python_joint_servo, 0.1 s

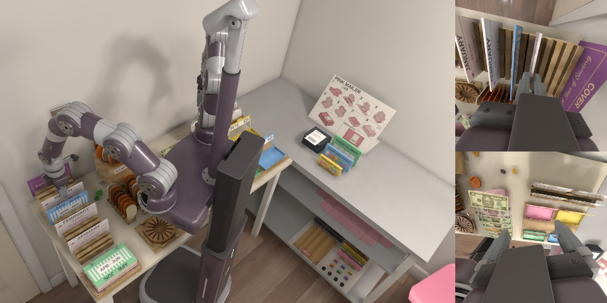R joints 58 0 25 122 0 34 -59, 207 -422 371, 0 1 -100, 1 -100 -1, 94. L joints 6 48 22 84 0 26 65, 489 231 188, 0 0 -100, 94 -33 0, 12. Torso joints 889. Base. Camera -369 819 1434, 22 -67 -71, -89 -44 13
right.servo_j([1.016, -0.005, 0.434, 2.126, 0.008, 0.589, -1.031])
right.gripper.move(0.094)
left.servo_j([0.100, 0.841, 0.382, 1.464, -0.002, 0.451, 1.133])
left.gripper.move(0.012)
torso.move(0.889)
base.move(0.000, 0.000, 0.000)

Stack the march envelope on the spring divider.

right.servo_j([1.017, -0.005, 0.435, 2.127, 0.008, 0.588, -1.032])
left.servo_j([0.099, 0.862, 0.387, 1.452, -0.002, 0.436, 1.133])
